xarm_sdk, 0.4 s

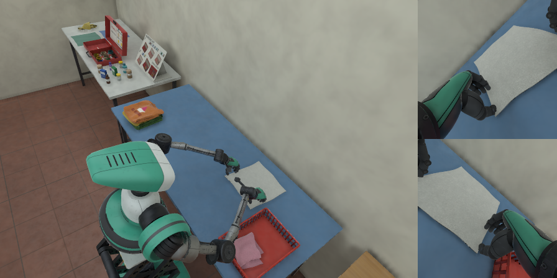R 647 -123 60, 3 0 -100, 100 4 3, 38, tips 15 20 124, 21 73 125, 4 73 125, -13 74 122, -27 76 110. L 664 112 51, 2 0 -100, -99 15 -2, 39, tips 15 -20 125, 21 -74 125, 4 -74 125, -13 -74 122, -27 -76 109. Base. Camera -141 -636 1395, 44 56 -70, 83 -56 7
right.set_servo_cartesian([647.4, -122.7, 60.0, 178.6, 0.0, 92.1])
right.set_gripper_position(335)
right.move_thumb(14.9, 20.4, 124.1)
right.move_index(20.7, 73.4, 125.0)
right.move_middle(4.2, 73.2, 125.2)
right.move_ring(-12.6, 73.8, 121.7)
right.move_little(-27.1, 76.4, 109.5)
left.set_servo_cartesian([664.2, 112.5, 50.9, -178.8, 0.3, -98.6])
left.set_gripper_position(341)
left.move_thumb(14.9, -20.0, 124.5)
left.move_index(20.9, -73.6, 125.3)
left.move_middle(4.1, -73.6, 125.0)
left.move_ring(-12.5, -74.3, 121.9)
left.move_little(-27.1, -76.1, 109.3)
base.move(0.0, 0.0, 0.0)

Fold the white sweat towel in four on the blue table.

right.set_servo_cartesian([649.3, -119.0, 45.5, 178.5, 0.0, 91.7])
right.set_gripper_position(336)
right.move_thumb(15.0, 20.3, 124.2)
right.move_index(20.6, 73.4, 125.0)
right.move_middle(4.3, 73.2, 124.5)
right.move_ring(-12.6, 73.9, 121.6)
right.move_little(-27.0, 76.5, 109.5)
left.set_servo_cartesian([666.7, 112.4, 43.9, -178.8, 0.3, -97.9])
left.set_gripper_position(343)
left.move_thumb(14.8, -20.1, 124.5)
left.move_index(20.9, -74.2, 125.4)
left.move_middle(4.1, -73.5, 125.0)
left.move_ring(-12.6, -75.0, 121.9)
left.move_little(-27.2, -76.8, 109.4)
